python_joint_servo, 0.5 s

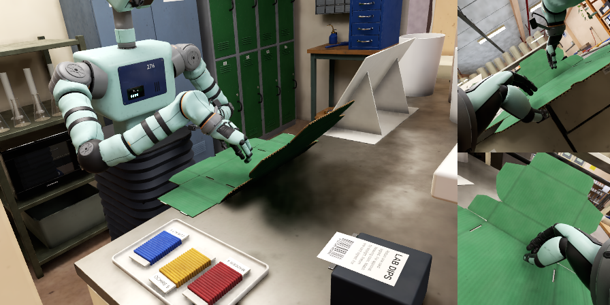R joints 55 28 -37 98 59 -91 92, 568 -29 53, 5 37 -93, 100 -2 5, 7, tips 13 30 104, 18 49 105, 3 49 105. L joints 7 34 -44 136 -19 -62 87, 402 86 15, 63 -32 -70, -74 1 -67, 44, tips 13 -11 104, 18 -68 105, 4 -68 105. Torso joints 265. Base. Camera 1175 -693 456, -65 65 -39, 73 68 -9
right.servo_j([0.961, 0.493, -0.651, 1.717, 1.023, -1.583, 1.597])
right.gripper.move(0.007)
right.move_thumb(0.013, 0.030, 0.104)
right.move_index(0.018, 0.049, 0.105)
right.move_middle(0.003, 0.049, 0.105)
left.servo_j([0.126, 0.602, -0.775, 2.380, -0.328, -1.085, 1.526])
left.gripper.move(0.044)
left.move_thumb(0.013, -0.011, 0.104)
left.move_index(0.018, -0.068, 0.105)
left.move_middle(0.004, -0.068, 0.105)
torso.move(0.265)
base.move(0.000, 0.000, 0.000)

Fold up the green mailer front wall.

right.servo_j([0.894, 0.476, -0.686, 1.674, 0.917, -1.464, 1.545])
right.move_thumb(0.013, 0.029, 0.105)
right.move_index(0.018, 0.049, 0.106)
right.move_middle(0.003, 0.049, 0.106)
left.servo_j([0.189, 0.575, -0.761, 2.315, -0.353, -1.047, 1.530])
left.move_index(0.017, -0.068, 0.105)
